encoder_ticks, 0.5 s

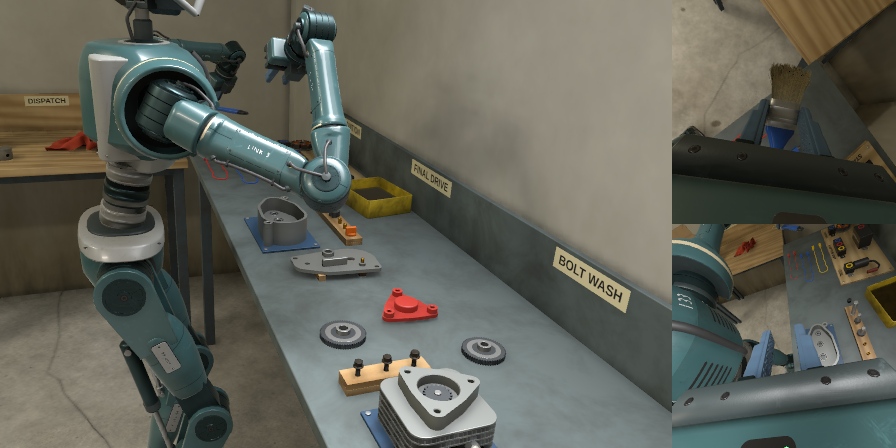R joints 63 32 -23 126 -67 88 3, 299 -46 414, -13 83 -54, 99 6 -14, 28. L joints -1 95 -6 69 -114 96 108, 269 753 208, -34 41 -85, 77 64 0, 38. Torso joints 457. Base. Camera -41 -1336 606, 33 87 -37, 94 -34 5
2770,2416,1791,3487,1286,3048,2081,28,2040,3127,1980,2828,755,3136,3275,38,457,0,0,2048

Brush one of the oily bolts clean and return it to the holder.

2769,2419,1791,3487,1287,3047,2078,28,2092,3100,1971,2830,713,3164,3263,28,457,0,0,2048
